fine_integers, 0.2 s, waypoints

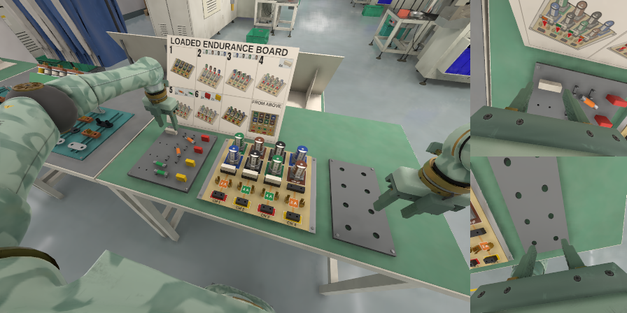R 418 -284 103, 0 0 -100, 0 -100 0, 49. L 589 441 45, 0 0 -100, 0 -100 0, 58. Base. Head 17 50. Camera 145 23 496, 62 19 -76, 29 -96 0
41805,-28397,10305,31378,-65,26,4901,58857,44117,4540,-31377,30,-6,5788,0,0,0,2992,8673

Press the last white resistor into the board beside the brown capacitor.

41810,-28420,10292,31378,-65,26,4900,58870,43899,4081,-31377,-107,3,5788,-2,-18,0,2984,8673
